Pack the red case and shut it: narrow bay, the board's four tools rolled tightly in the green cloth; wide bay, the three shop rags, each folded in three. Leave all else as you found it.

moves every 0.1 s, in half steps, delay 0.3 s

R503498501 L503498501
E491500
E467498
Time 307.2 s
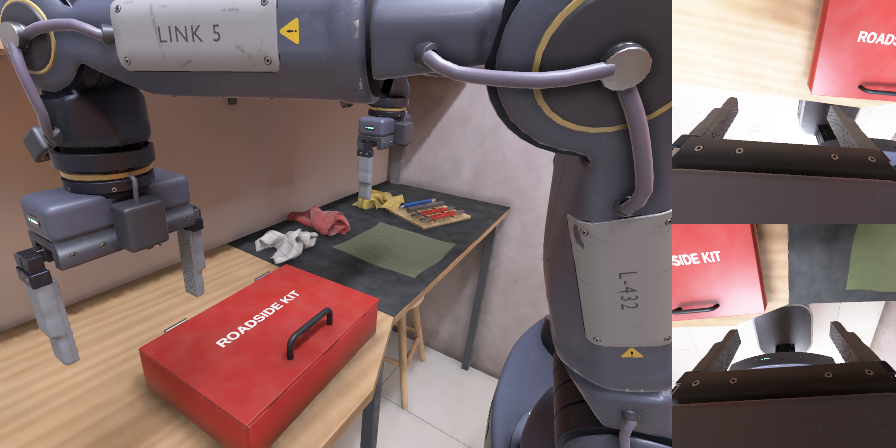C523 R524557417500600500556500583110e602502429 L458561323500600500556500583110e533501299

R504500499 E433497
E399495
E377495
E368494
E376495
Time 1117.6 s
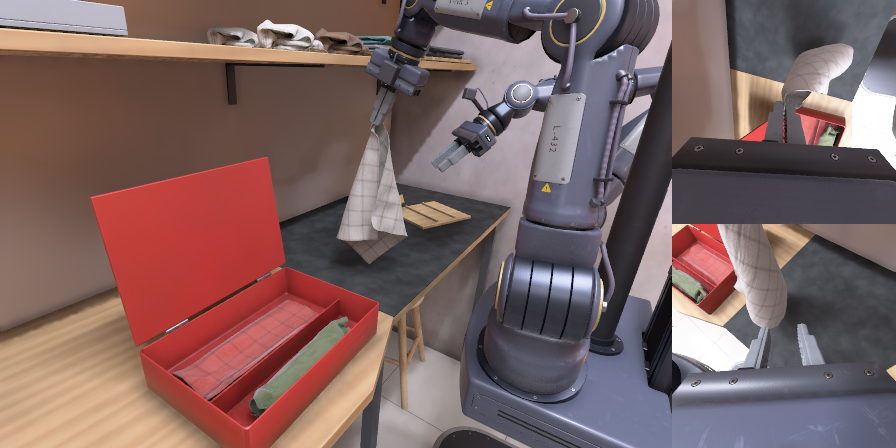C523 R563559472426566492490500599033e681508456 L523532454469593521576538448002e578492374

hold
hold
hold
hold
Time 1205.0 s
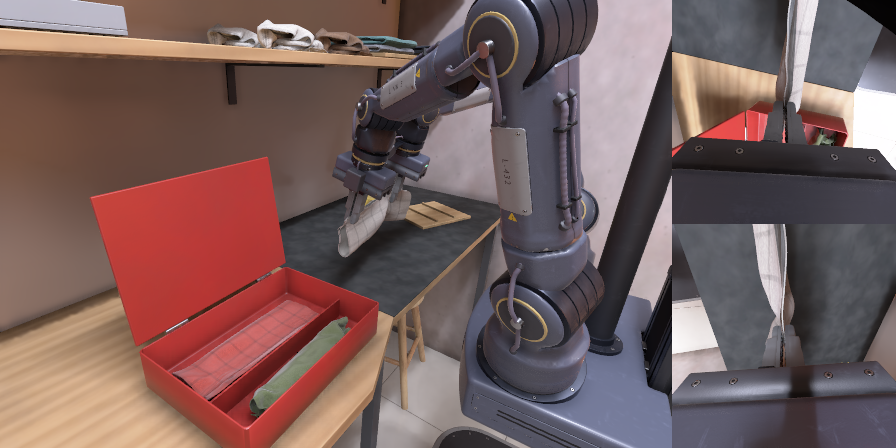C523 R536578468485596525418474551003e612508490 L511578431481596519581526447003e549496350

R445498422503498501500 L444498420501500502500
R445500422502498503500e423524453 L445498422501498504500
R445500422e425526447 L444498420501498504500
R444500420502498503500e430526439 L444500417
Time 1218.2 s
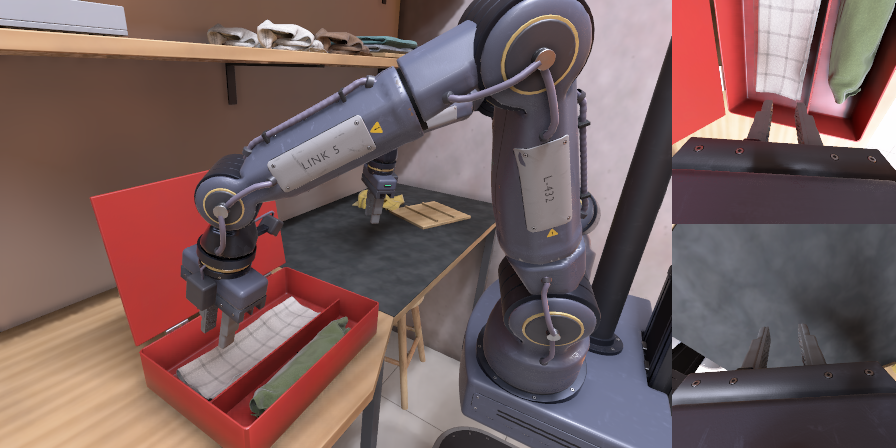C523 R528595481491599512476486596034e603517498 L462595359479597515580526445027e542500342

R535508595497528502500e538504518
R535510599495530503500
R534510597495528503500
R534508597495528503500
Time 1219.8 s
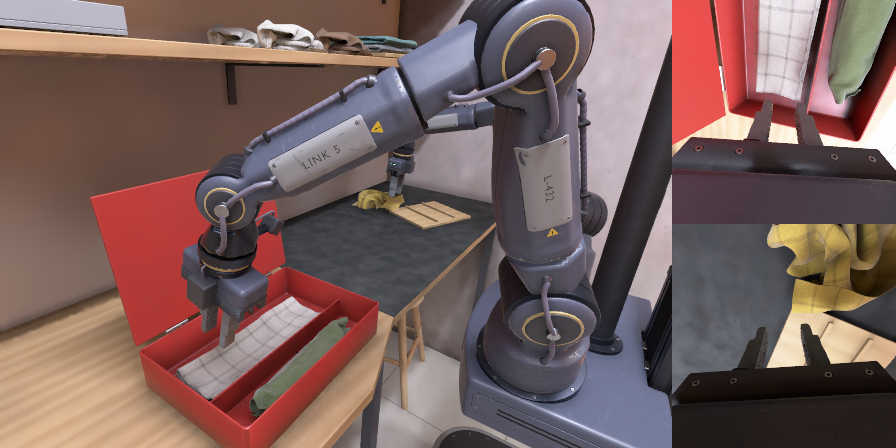C523 R555604561491599506556500583040e625529514 L462595360479597515580526445027e543500342

hold
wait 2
R501498497
hold
R499498498
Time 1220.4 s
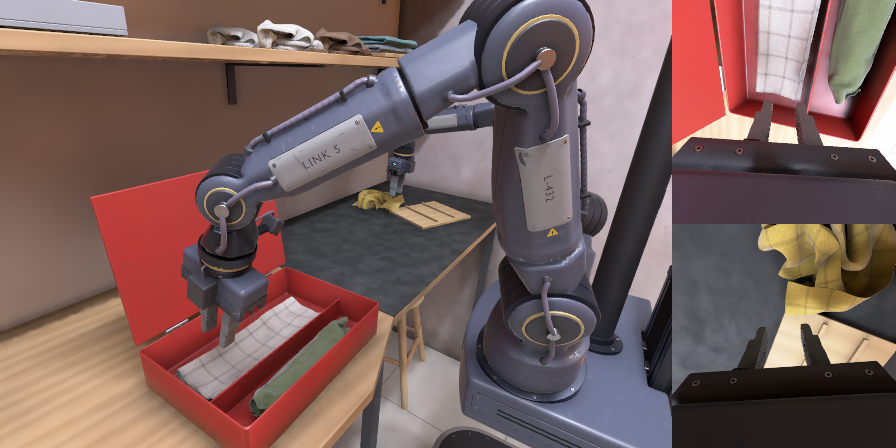C523 R556604562491599506556500583040e624530515 L462595360479597515580526445027e543500342

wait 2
R501500502501516497500
R498502504500530493500
R496504505499538491500e471512503
R496504505500538493500
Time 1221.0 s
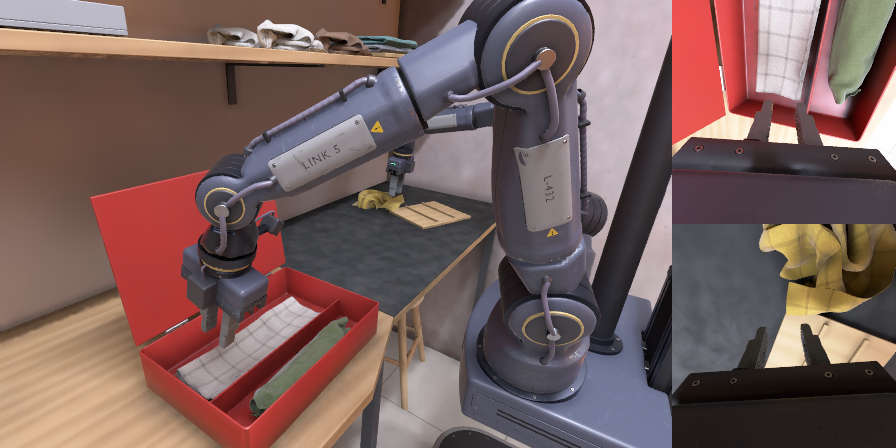C523 R555604562491599506556500583040e624530515 L462595360479597515580526445027e543500342

R499504506502538492500
R498502504502536492497
R496504505503536493500
R497504507504538492500
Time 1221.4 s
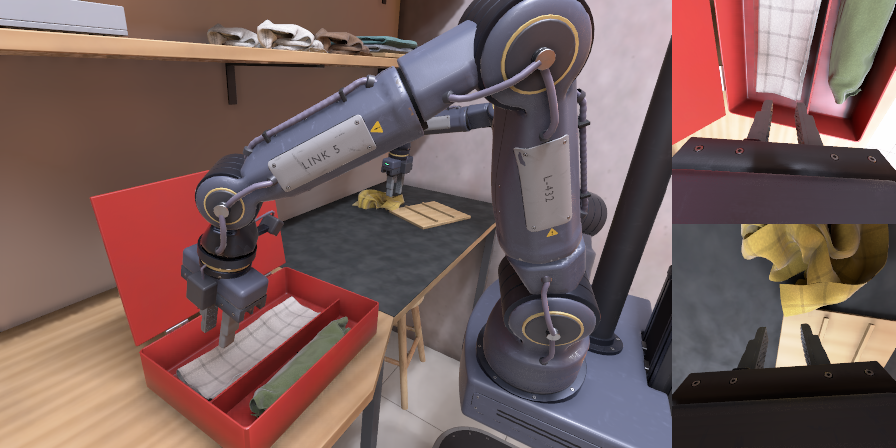C523 R554605563498600507574497567040e619531515 L462595360479597515580526445027e543500342

R497504507504538492500
R496502505504536492500
R498502504506536494500
R498504504507536493500
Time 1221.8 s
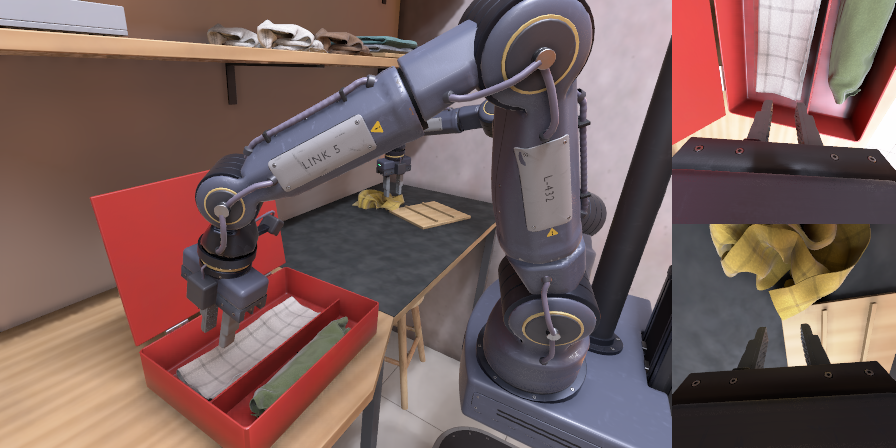C523 R554606565506599508589491544040e613533515 L462595360479597515580526445027e543500342

R497504507507536493500
R497504507507536493500
R497502507508536494500
R498502504510536493497e473520499
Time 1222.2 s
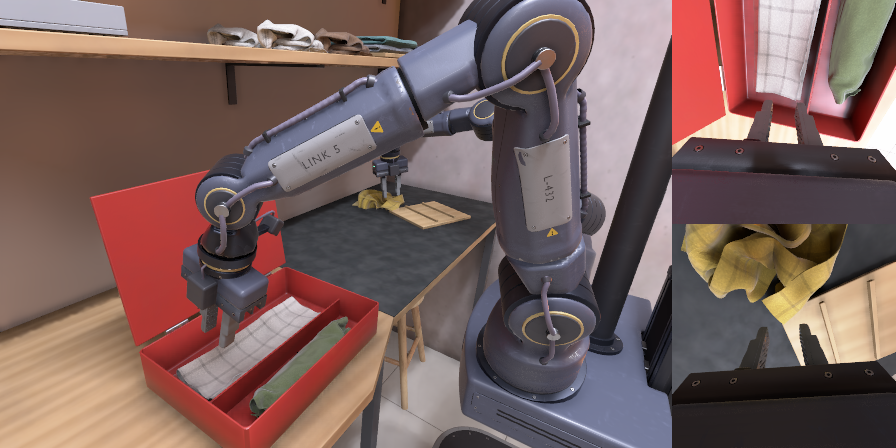C523 R553607566513599509597485519037e607535514 L462595360479597515580526445027e543500342

R498502504510536493500
R497504507510536493500
R497502507513536494500
R496504505513536494500
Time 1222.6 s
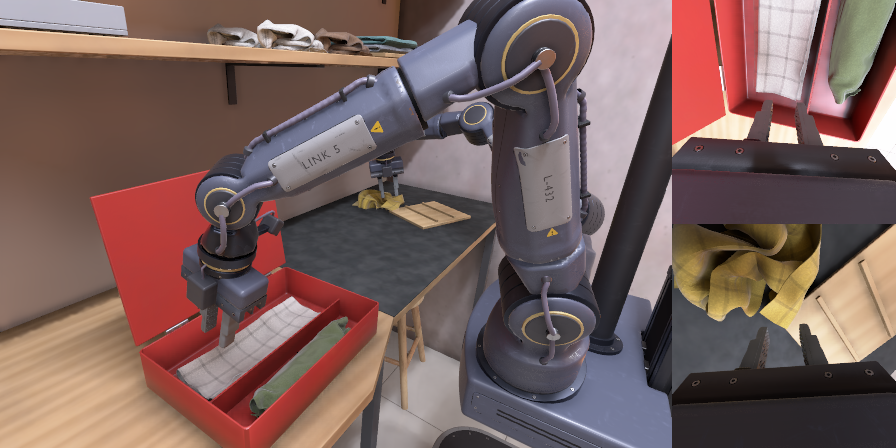C523 R552608567521597510598480492037e600538513 L462595359479597515580526445027e543500342

R498502504513536494500
R498504504513534494500
R497502507514534495500
R497502507516534494500
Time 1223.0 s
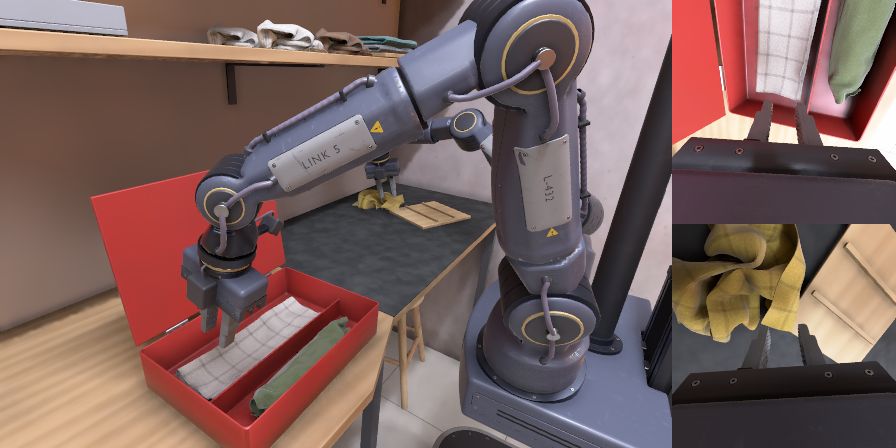C523 R551609569528595512592477468034e594543512 L462595360479597515580526445027e543500342

R499502506516534494500
R498504504514530495500
R498502501509520496500
hold
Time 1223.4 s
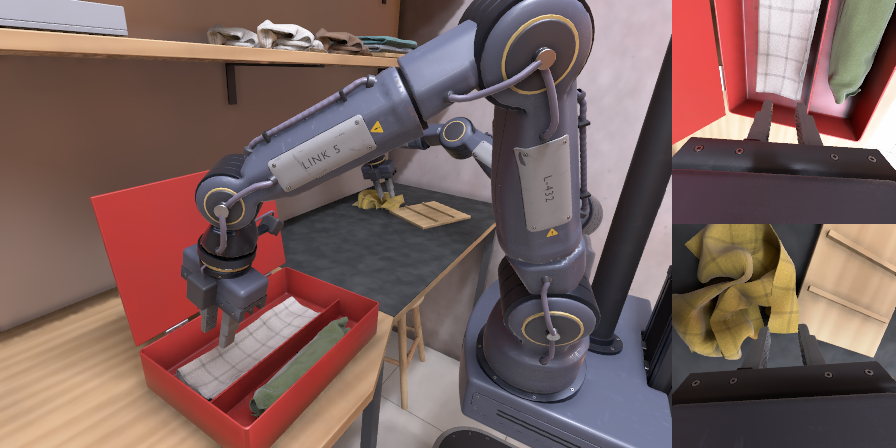C523 R550609570536593513577478440034e588548511 L462595359479597515580526445027e543500342

hold
hold
hold
hold
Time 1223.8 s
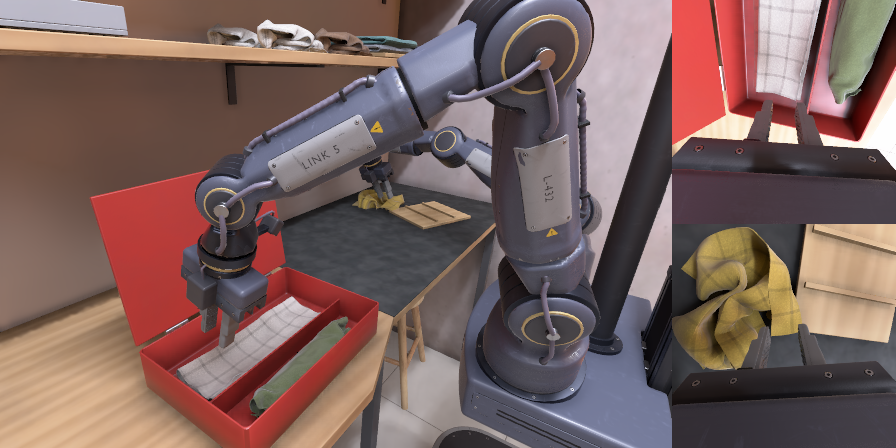C523 R549610571540591513567481428034e583553509 L462595359479597515580526445027e543500342

R504500499
hold
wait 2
R501506502502506499496
R502516503504512499494
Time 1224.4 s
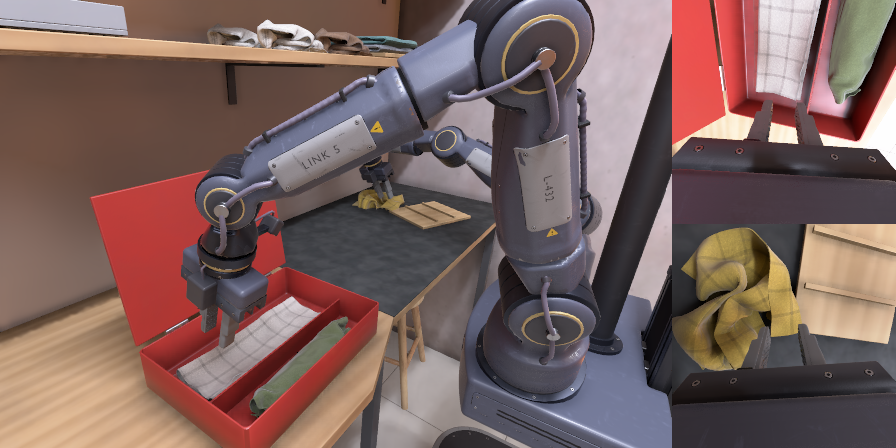C523 R549610571540591513567481428034e583553510 L462595359479597515580526445027e543500342

R501522504504514499500
R503518505504512499500
R505518504503506498500
R508516504
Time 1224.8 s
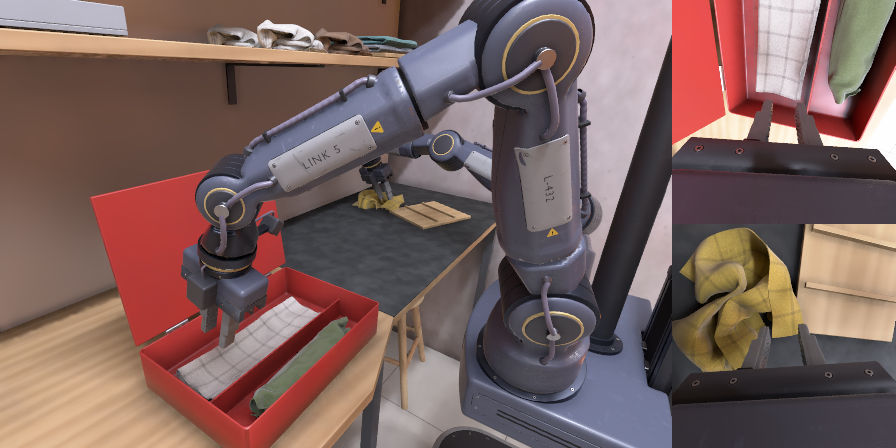C523 R549612571541590513564481426034e582556509 L462595359479597515580526445027e543500342

R508516504
R507512503500502500496
R506508498
R507504496500500500496
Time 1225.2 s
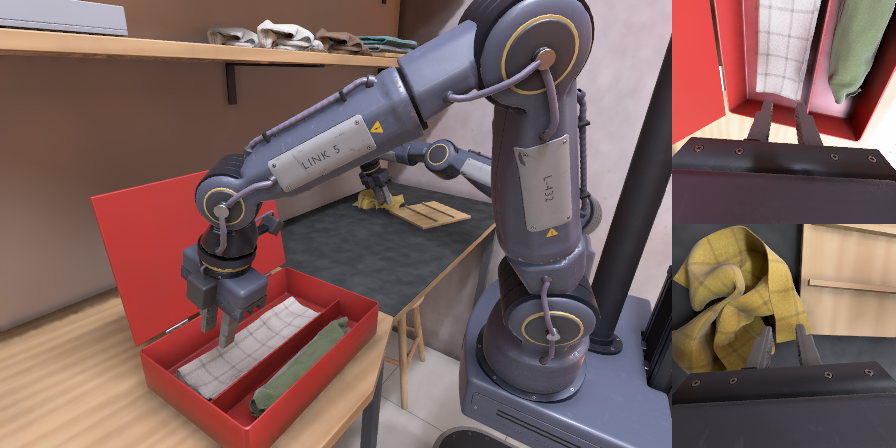C523 R550616573543590512560482422028e580562509 L462595359479597515580526445027e543500342

R508498494
R508500494501500502495
R507500496
R506498494500500500495
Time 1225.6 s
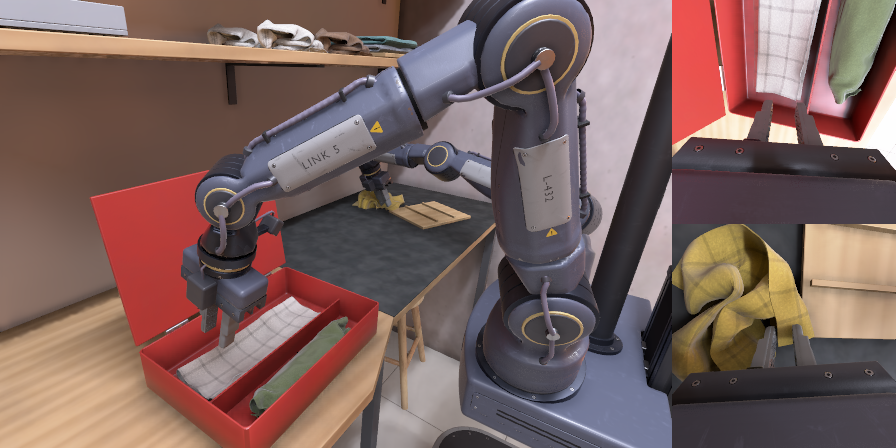C523 R551618573543589512559482421020e580562510 L462595359479597515580526445027e543500342

R504498495
R504496495500500500497
R504496495
R504496495500500500495
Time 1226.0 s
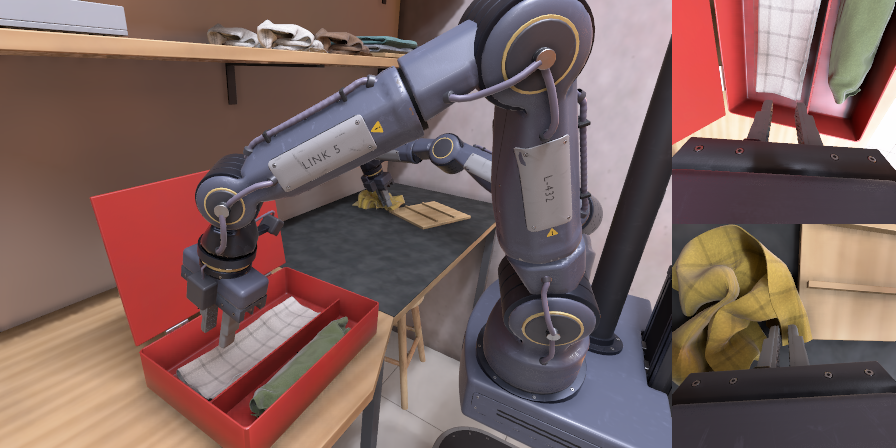C523 R552618572543590513559483421009e583558511 L462595359479597515580526445027e543500342

R506498494
hold
hold
hold
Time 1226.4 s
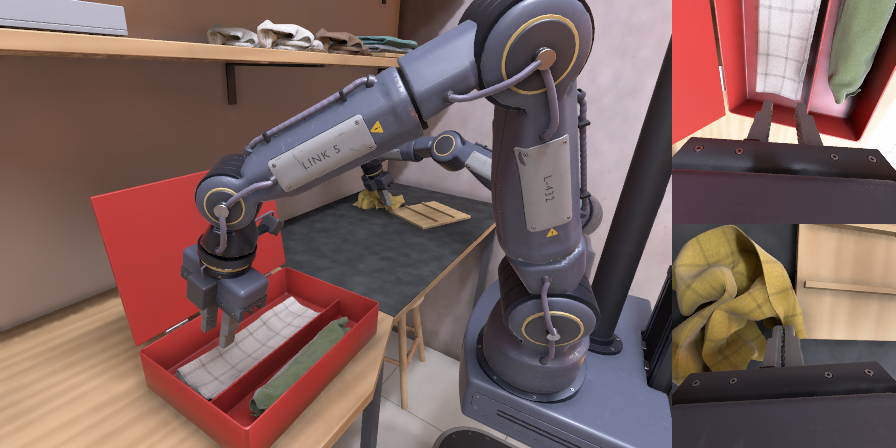C523 R552618572543590513559483421002e584556511 L462595359479597515580526445027e543500342

hold
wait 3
R501478490498496504500 L516490509503496498500
R501456480497492507500 L531482520508492494500
R500444476497490509500 L538476525512490492500
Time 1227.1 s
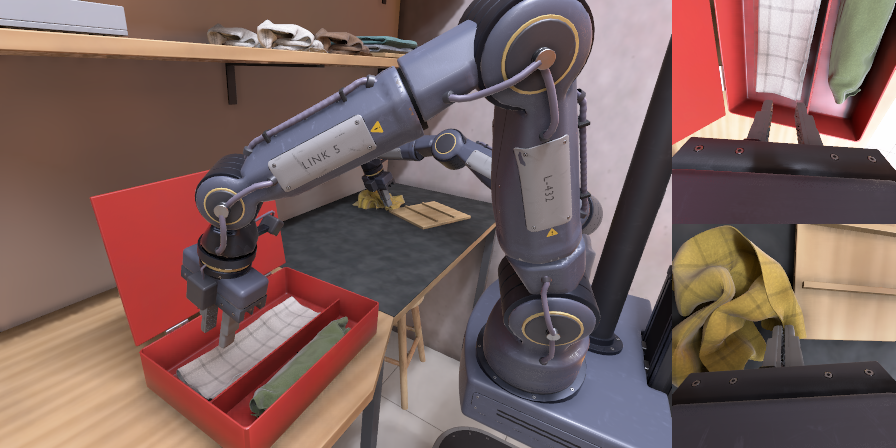C523 R552618571543589513559483421002e584555511 L462595359479597515580526445027e543500342

R501450473497490509500e538444499 L538476525512490492500
R504454463497490509500 L537476526510490491500
R511458452496492508500 L537478526510490491503
R515460439493492507500 L537476526510490491500
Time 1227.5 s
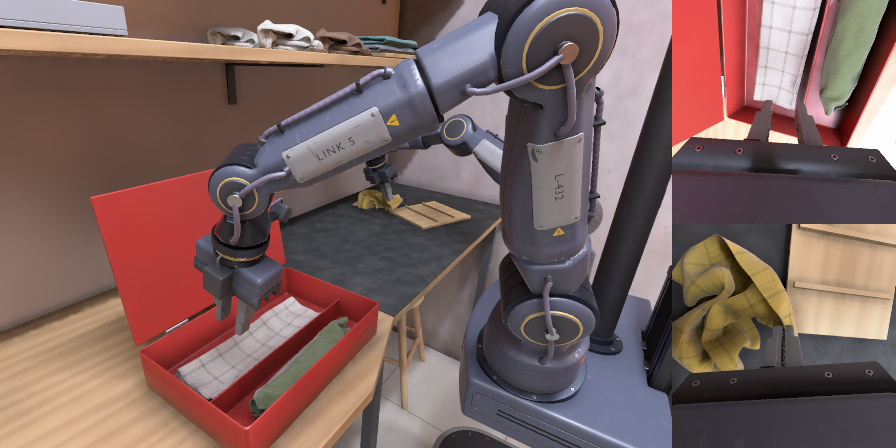C523 R552610568538592513565484425002e589545510 L468591363482596520584526452027e546499341

R516464431493490507500 L538476525510492491500
R518466430493490507500 L538478525510492491500
R518466427493492507500 L537478526510490491500
R518466430493492507500 L537476526510490491500
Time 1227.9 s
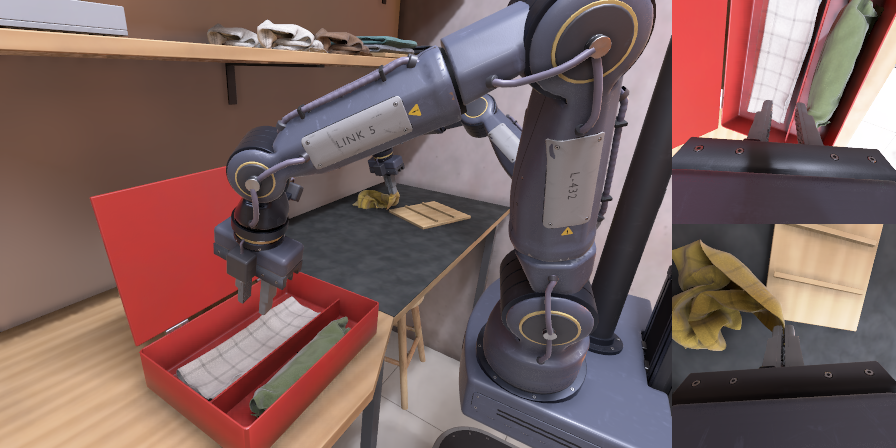C523 R554601557532594513570486430002e599532508 L475587369486596525588523460028e552497339

R518466430496490508500 L537478523510492491500
R518466430496490508500 L537478523510492491500
R515464429494492506500 L536480524510490491500
R512462432493492507500 L537482526510490491500
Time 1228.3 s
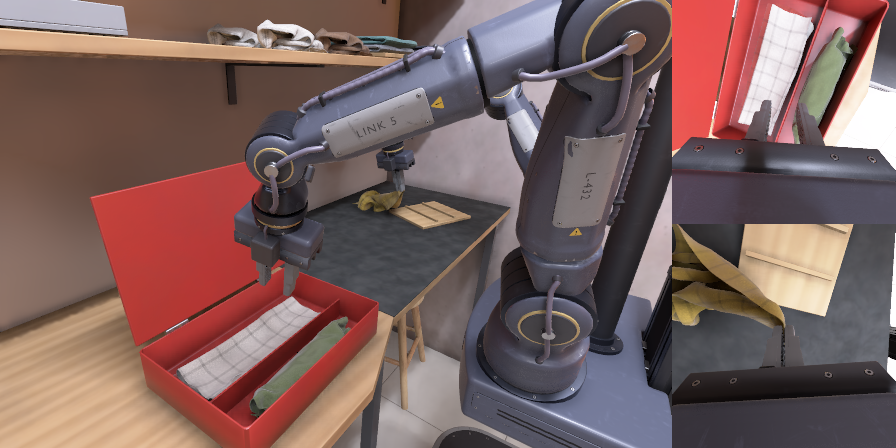C523 R557595542526596511575487436002e609519503 L483582374491594532592520467030e557496338

R509460431493490507500 L537482526512492492500
R505456432494490506500 L537484523510492493500
R500452432494492506500 L537486523510492493500
R496448433494492506500e524484479 L536486524511492495500
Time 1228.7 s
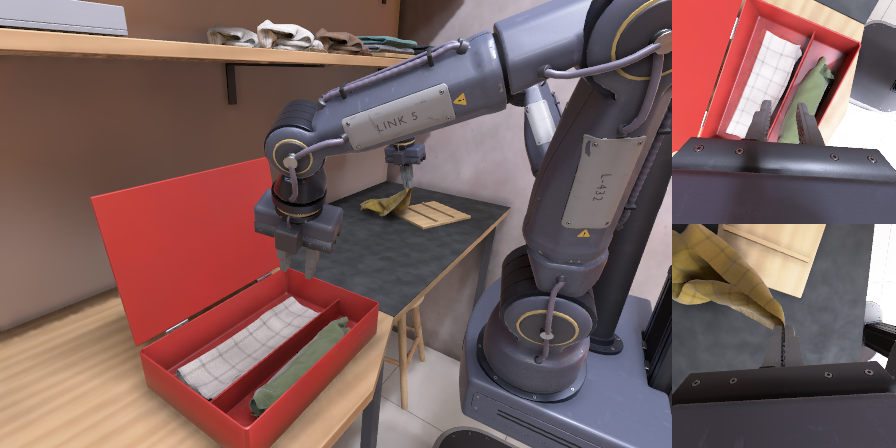C523 R560588530521597509579489440002e618510496 L489579379494593537595516474030e562496336

R494448434493492504500 L535488523511492495500
R492448435492492506500 L537490523511492495500
R490446435492492506500 L537490523512492497500
R491446436494492506500 L537492523512492497500
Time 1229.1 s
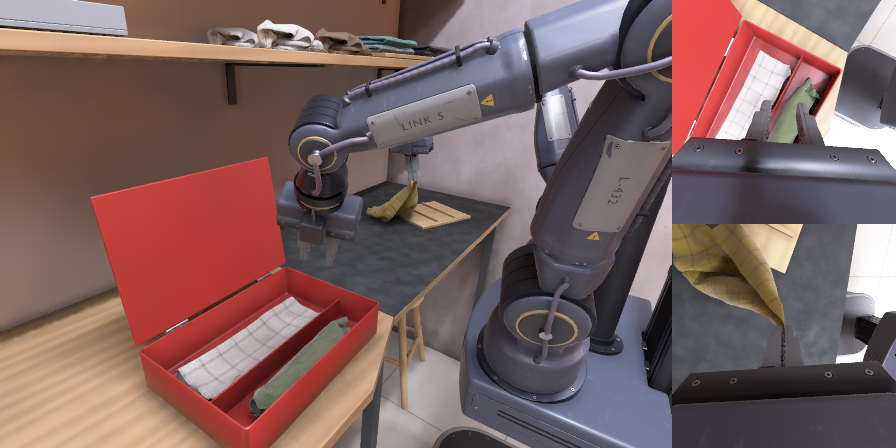C523 R559577514515599507584491447002e625505490 L497575385496589545597514482030e568496333

R491446436494492506500 L536492524511492498500
R490446435494492506500 L535492523511494498500
R491446436494492506500 L536492521511494495500
R489448437494492506500 L536492521511492495500e524510482
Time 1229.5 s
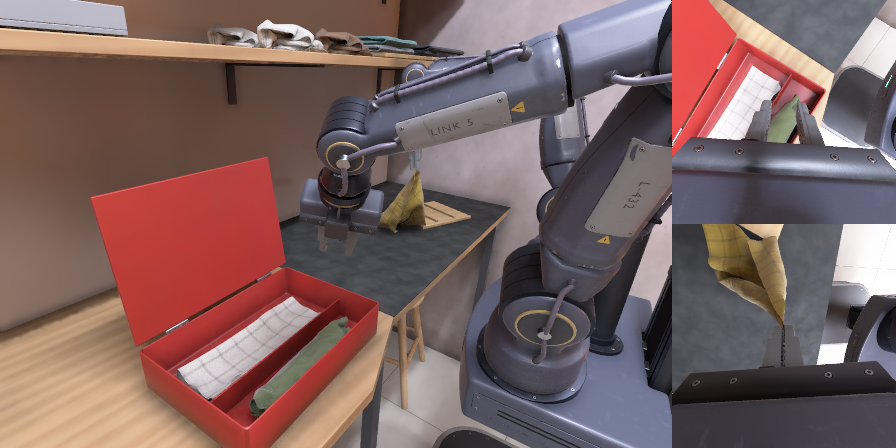C523 R557566500510599503587492452002e628502486 L505574390495586552599512489030e574497331

R487450438493492507500 L537492523512492497500
R484452441492492506500 L537492523512494497500
R480456446493492504500 L537492523512494497500
R478460450493492504500 L536492524511494495500
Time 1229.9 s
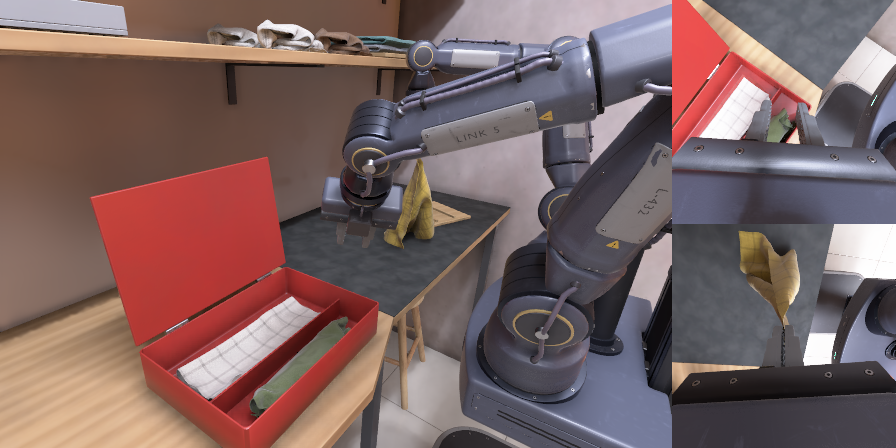C523 R555555487506600499590494457002e629500482 L512572395495581558599510495030e580498328

R476462451494492506500 L535492523511492495500
R475462452494492506500 L536492521511492495500
R475462452494492506500 L537492523511494495500
R475462452494492506500 L537492523511494495500
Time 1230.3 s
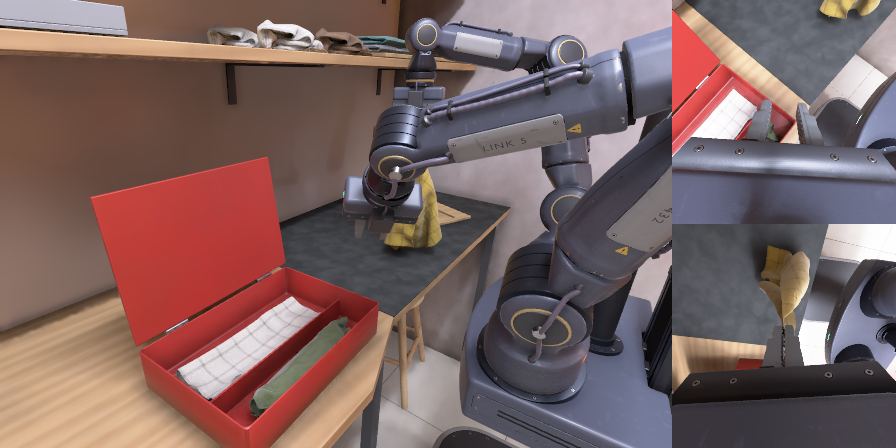C523 R550546476502600494593496462002e627500481 L519571400494577564600507501030e585500324

R475462452493492504500 L536492521512494497500
R475460452492492506500 L537490523514494495500
R477464455494492506500 L535492523511494495500
R485478471496496505500 L523496513507496496500
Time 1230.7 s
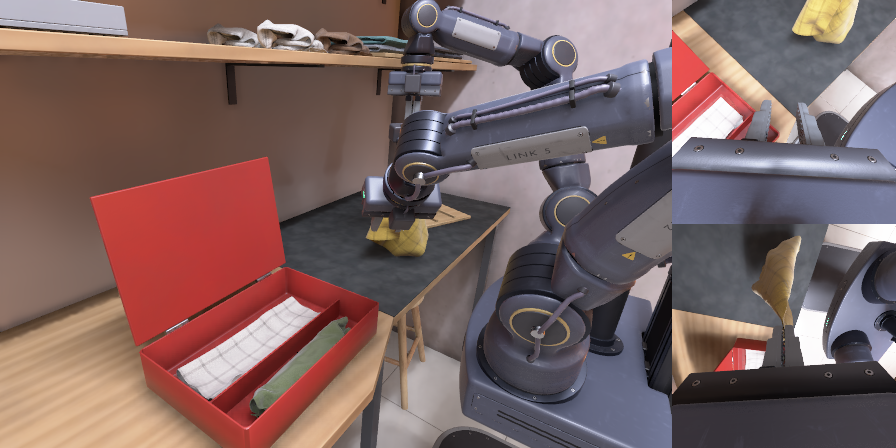C523 R545538466499600491595498468002e621500480 L526570405493571570600503507030e590502321

hold
R502498499
hold
hold
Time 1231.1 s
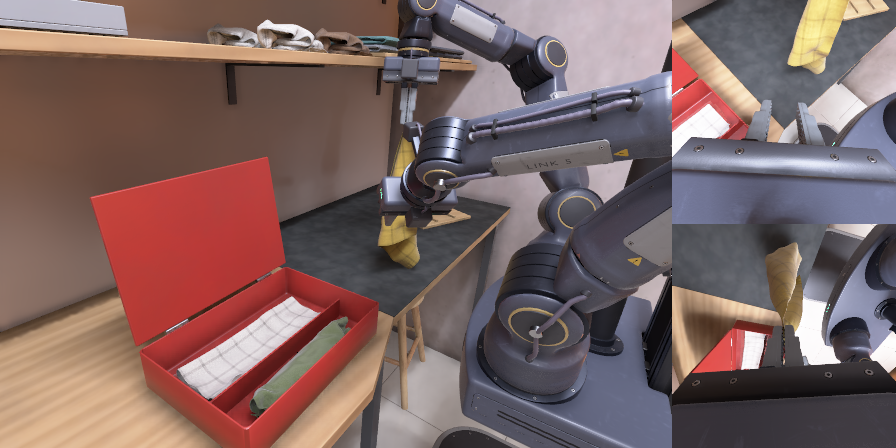C523 R540532458496599487596500472002e615500479 L532569408492567574599500510030e594505318

hold
hold
hold
hold
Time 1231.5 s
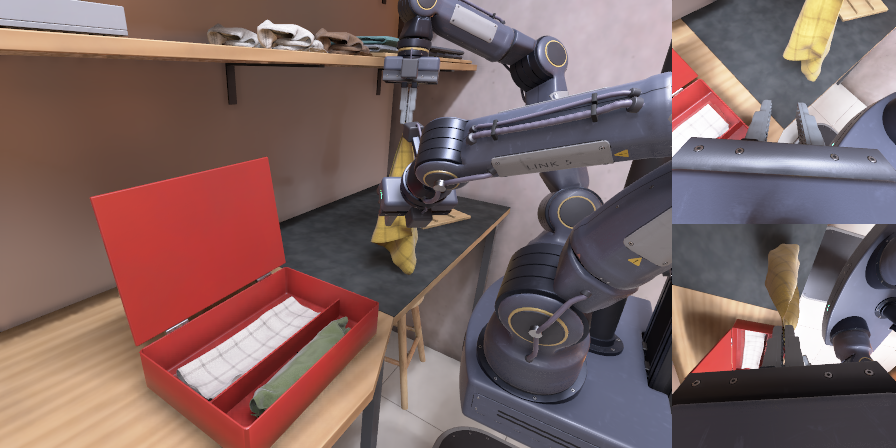C523 R540532459496599486596500471002e615500479 L532569408493567574599500510030e594505318

hold
hold
hold
hold
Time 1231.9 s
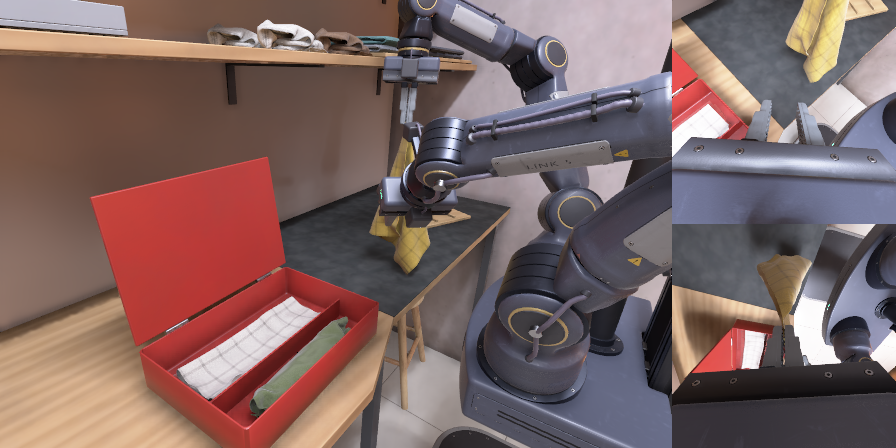C523 R540532459496599487596500471002e615500479 L532569408493567574599500510030e594505318

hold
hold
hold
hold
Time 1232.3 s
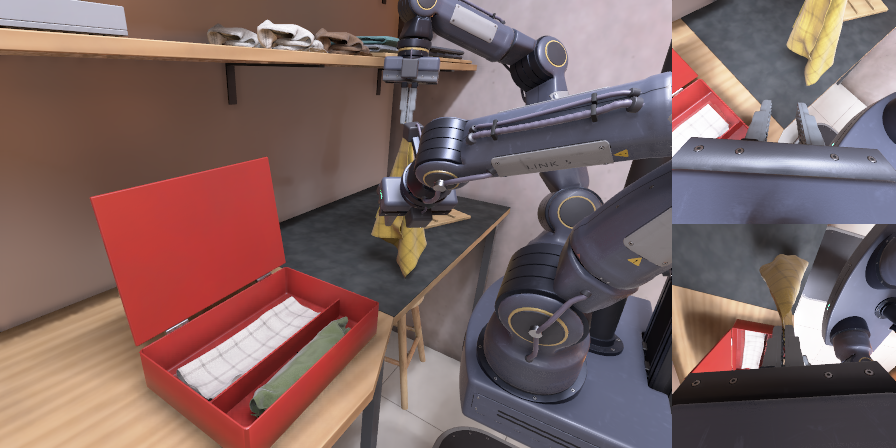C523 R540532459496599487596500471002e615500479 L532569408493567574599500510030e594505318

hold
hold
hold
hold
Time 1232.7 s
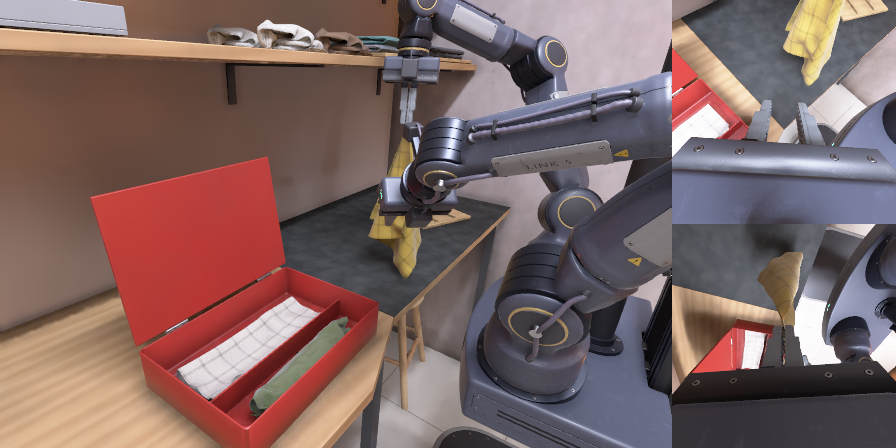C523 R540532459496599487596500471002e615500479 L532569408493567574599500510030e594505318

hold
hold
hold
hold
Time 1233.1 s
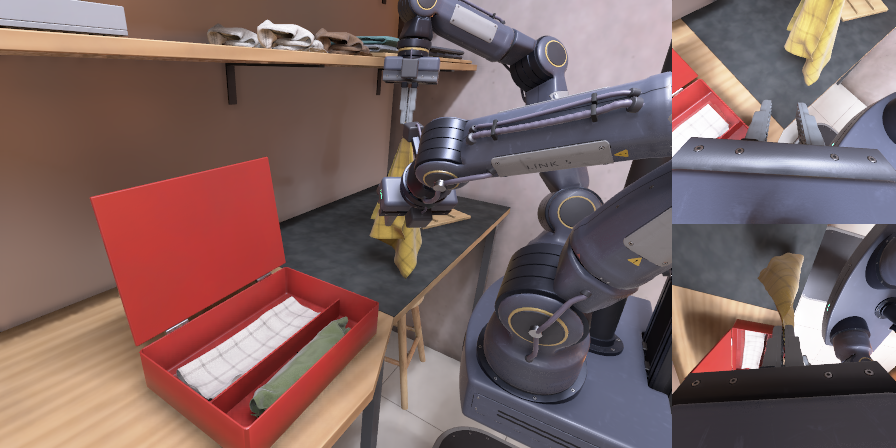C523 R540532459496599487596500471002e615500479 L532569408493567574599500510030e594505318

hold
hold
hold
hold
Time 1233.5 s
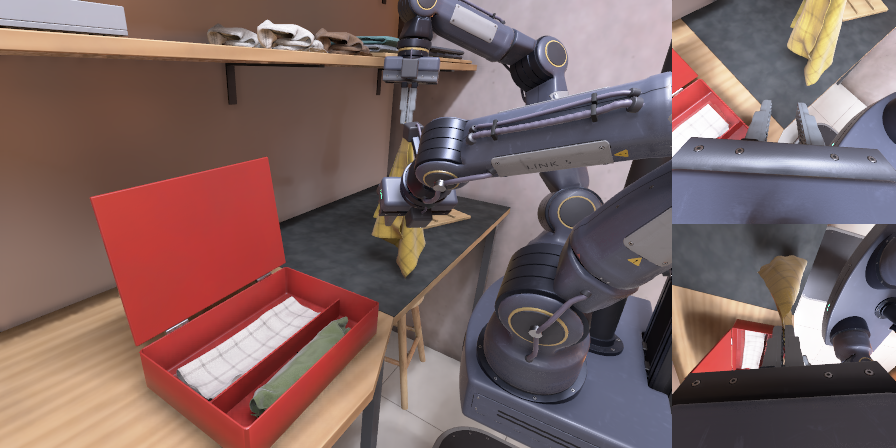C523 R540532459496599487596500471002e615500479 L532569408493567574599500510030e594505318

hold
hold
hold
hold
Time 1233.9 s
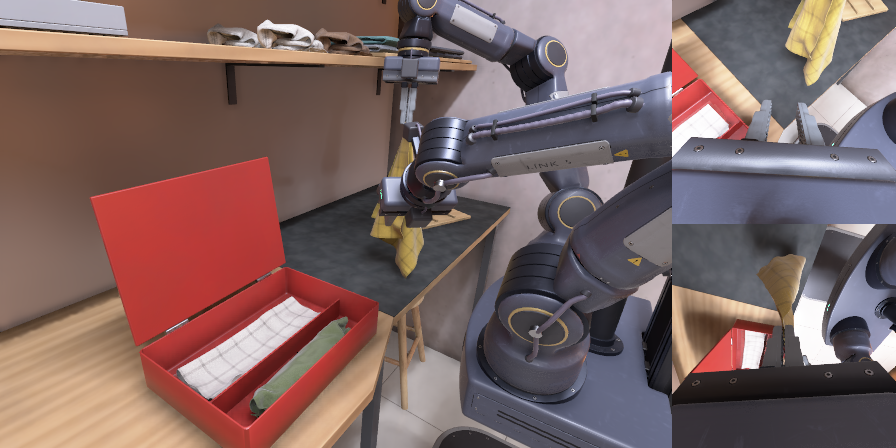C523 R540532459496599487596500471002e615500479 L532569408493567574599500510030e594505318

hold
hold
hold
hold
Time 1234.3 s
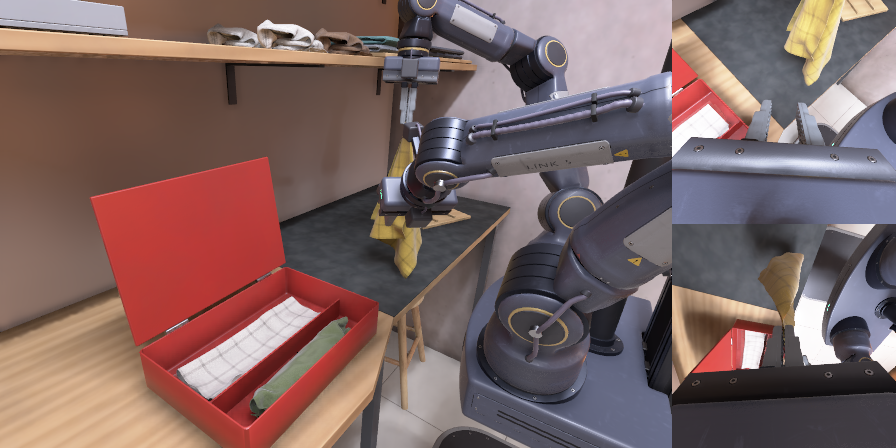C523 R540532459496599487596500471002e615500479 L532569408493567574599500510030e594505318

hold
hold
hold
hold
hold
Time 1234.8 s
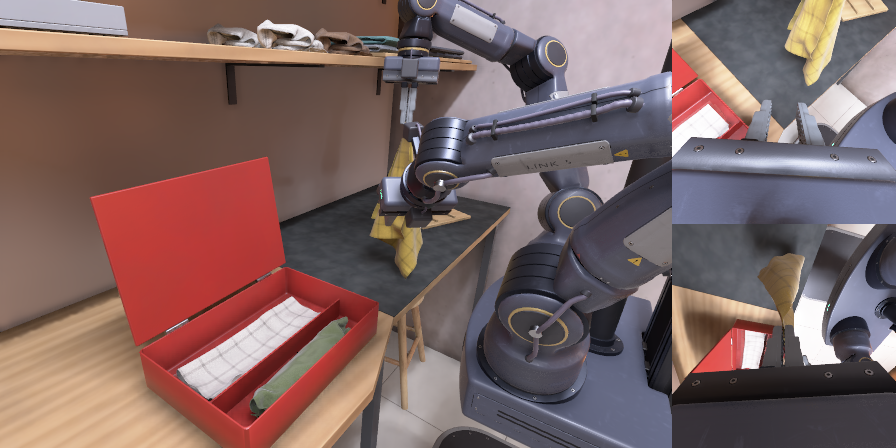C523 R540532459496599487596500471002e615500479 L532569408493567574599500510030e594505318

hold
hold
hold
R502498499503484501500e491506508
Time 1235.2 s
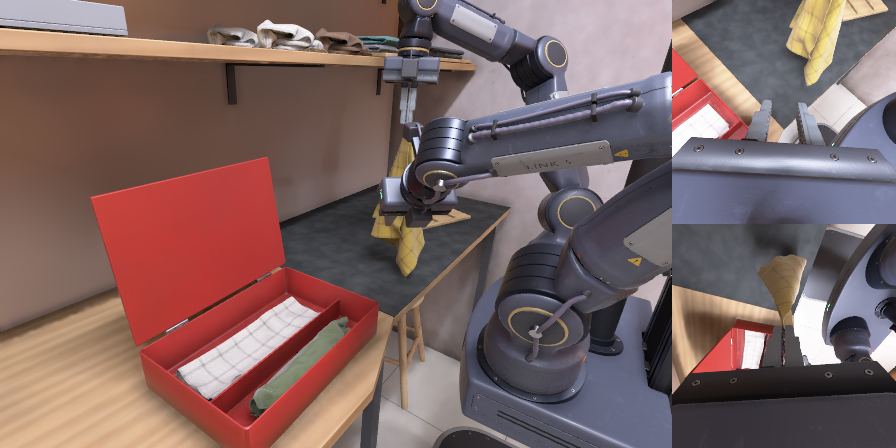C523 R540532459496599487596500471002e615500479 L532569408493567574599500510030e594505318

R501498497504470502500
R499498498504464502500 L502500499
R499498498503464501500
R498498497504464499500
R498498497504464499500
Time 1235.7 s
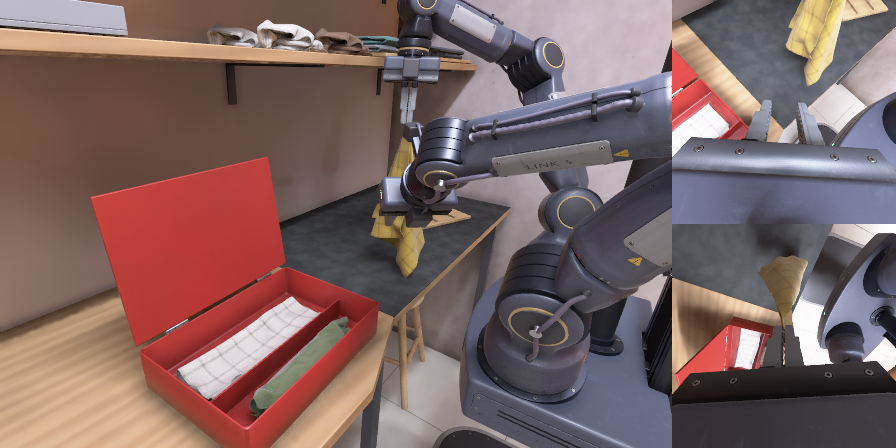C523 R540532458497599488598501482002e614501480 L532569408493567574599500510030e594505318

R499498496503464501500
R501498497503464501500
R501498497503464501500
R501498497503464501500
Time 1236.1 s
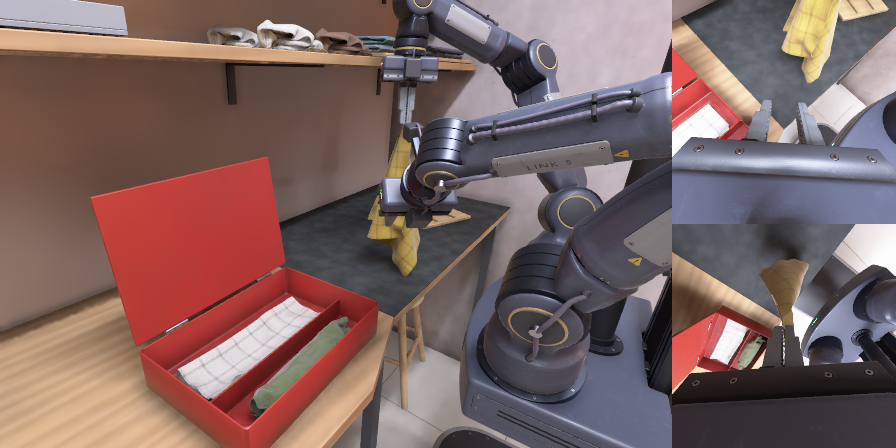C523 R539532458500599490600501508002e610502480 L532569408493567574599500510030e594505318

R501498497503464501500
R501498497503464501500
R501498497503464501500
R499498498503464501500
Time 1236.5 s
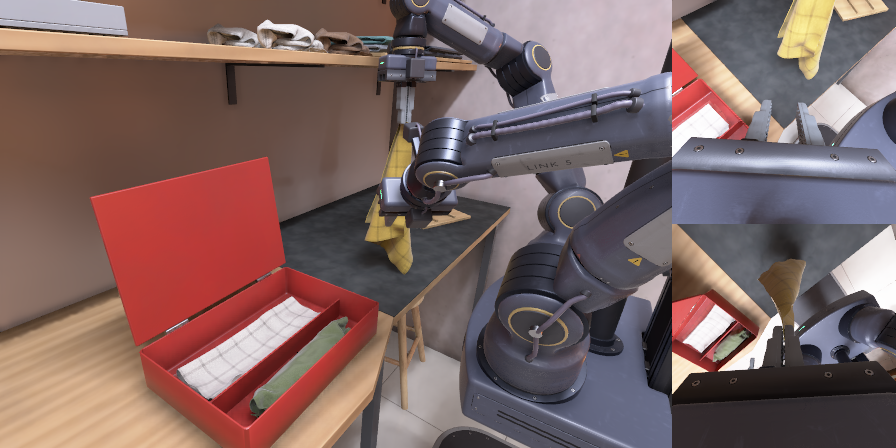C523 R539532457502600492594501533002e608503480 L532569408493567574599500510030e594505318

R498498497503466501500
R499498496504464502500
R501498497504464502500
R501498497504464502500
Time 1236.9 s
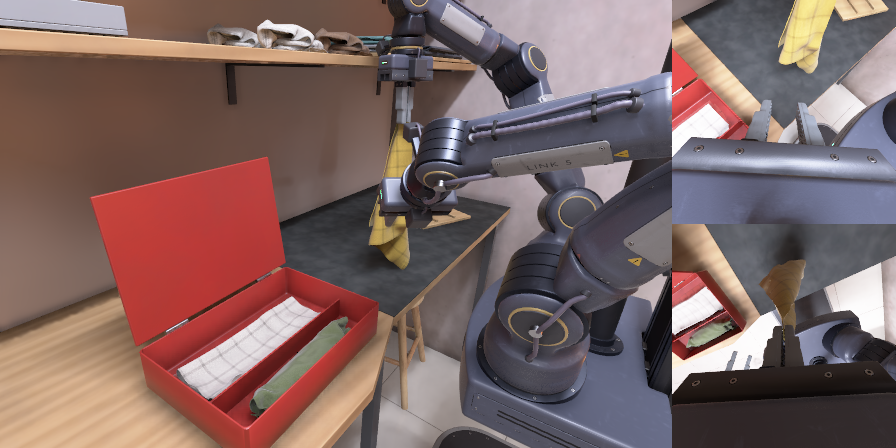C523 R539532457503600494583500556002e606504480 L532569408493567574599500510030e594505318

R501498497504464502500
R501498497504464502500
R501498497506466501500e500496493
R501498497506466501500
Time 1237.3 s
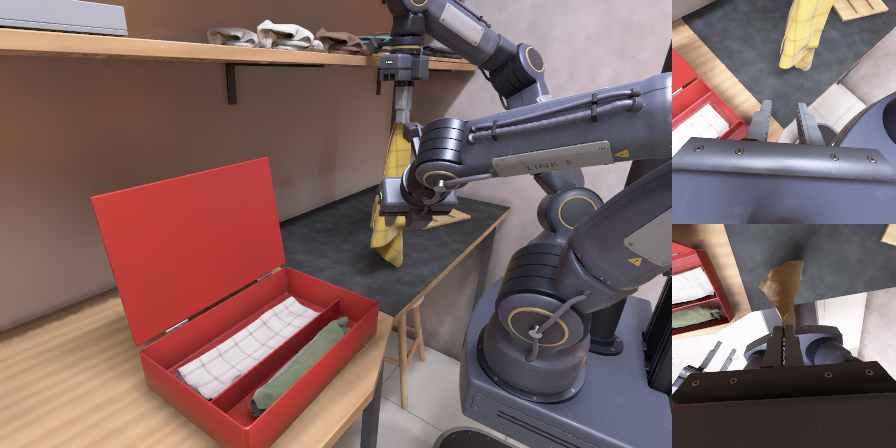C523 R538532457503600498565500576002e604504480 L532569408493567574599500510030e594505318

R501498497506464501500
R499498498504464502500
R499498498506464501500
R499498498504464499500e498498494
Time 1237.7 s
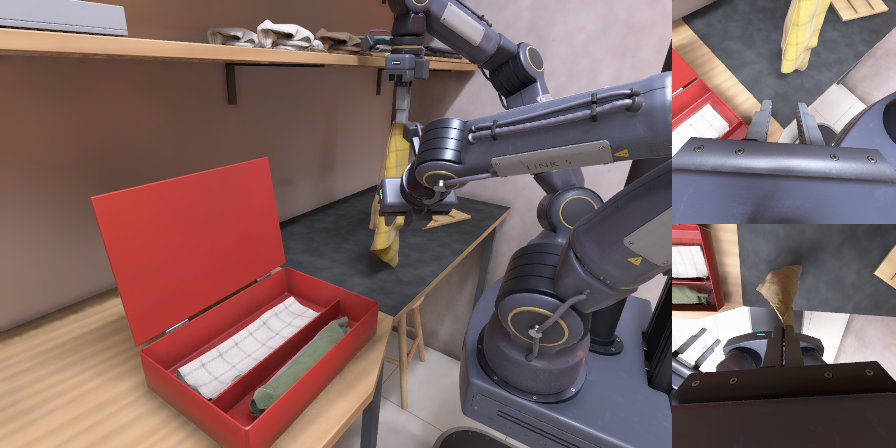C523 R538531456502600502544497590002e604504479 L532569408493567574599500510030e594505318

R501498497506464498500
R501498497506466501500
R501498497506464501500
R499498498506466498500
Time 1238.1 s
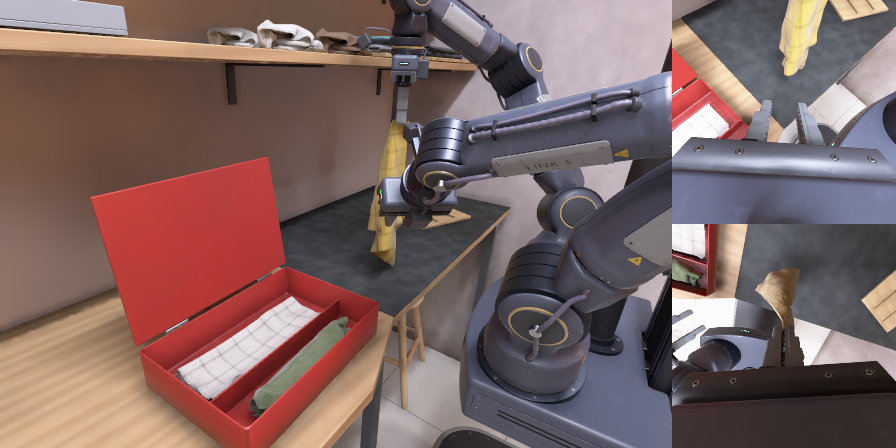C523 R537531456501600506522494597002e603504479 L532569408493567574599500510030e594505318

R502498499503478498500
R502500499
hold
hold
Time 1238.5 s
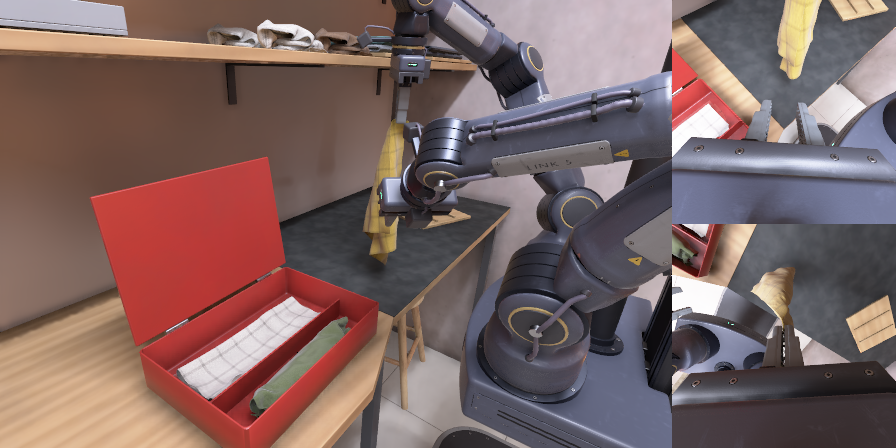C523 R537531455499599510494490599002e603504478 L532569408493567574599500510030e594505318

hold
hold
hold
hold
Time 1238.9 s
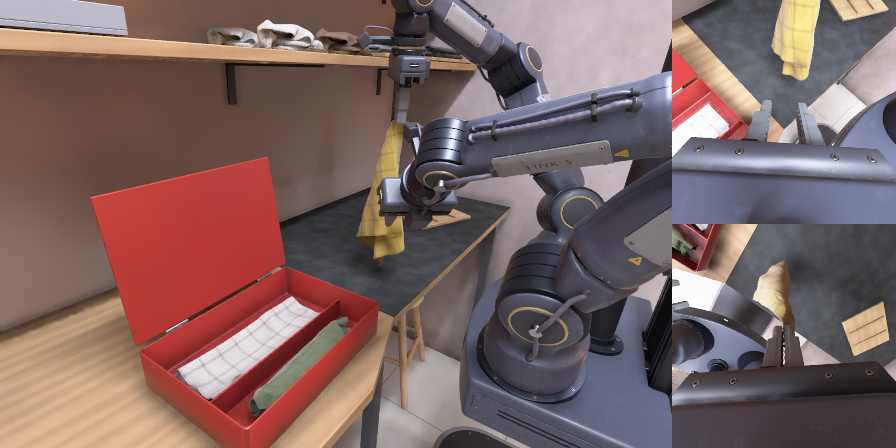C523 R536531455499599510490490599002e602504478 L532569408493567574599500510030e594505318

hold
hold
hold
hold
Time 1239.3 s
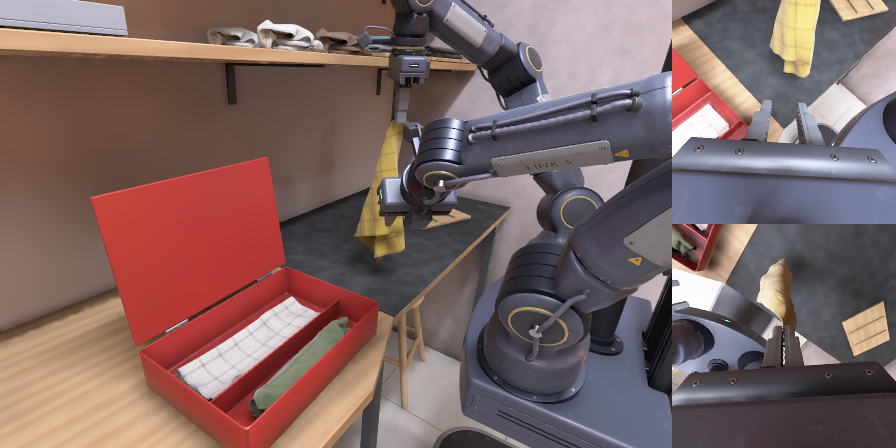C523 R536531455499599510490490599002e602504478 L532569408493567574599500510030e594505318

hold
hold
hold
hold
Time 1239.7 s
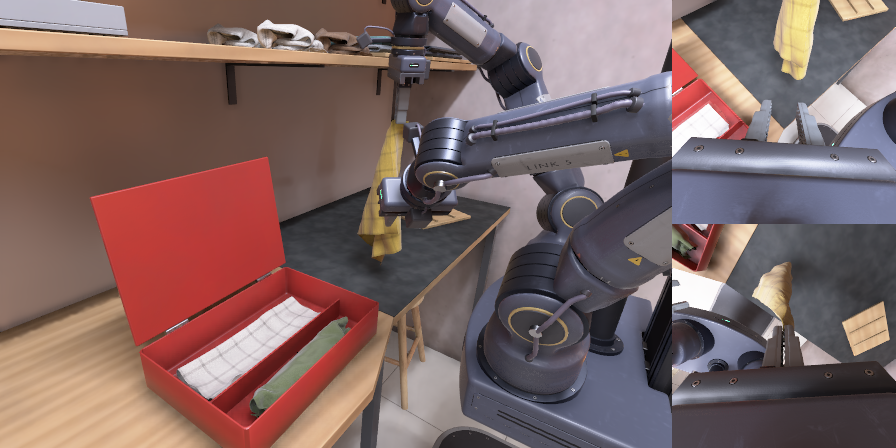C523 R536531455499599510490490599002e602504478 L532569408493567574599500510030e594505318

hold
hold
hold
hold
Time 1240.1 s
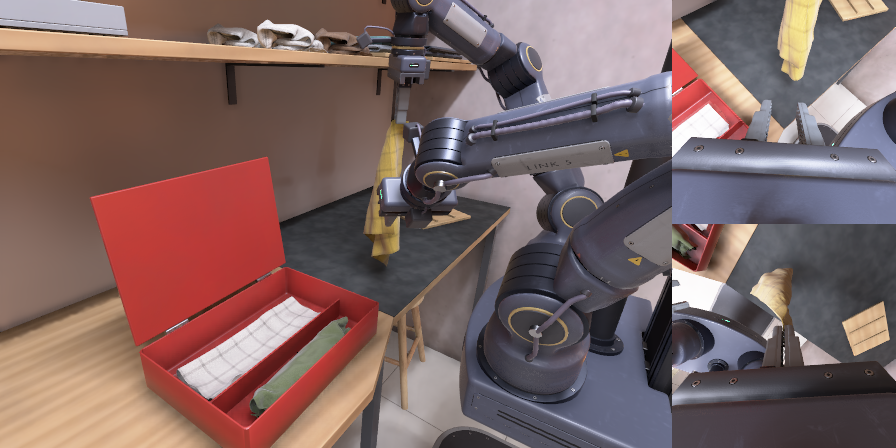C523 R536531455499599510490490599002e602504478 L532569408493567574599500510030e594505318

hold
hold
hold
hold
